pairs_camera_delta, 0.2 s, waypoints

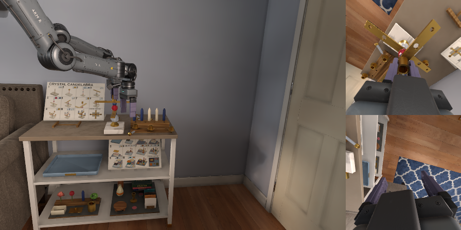R -226 -13 1143, -5 97 24, 59 22 -78, 94. L -377 -116 1469, -5 97 25, -62 -22 76, 30. Base. Camera 1225, 5 -97 -24

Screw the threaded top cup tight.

R: position x=+0 y=+0 z=+0 | L: position x=+0 y=-1 z=+0 rotation rx=-0.6 ry=+12.6 rz=+3.2 grip=-5 | base forward=+0 left=+0 turn_left=+0.0
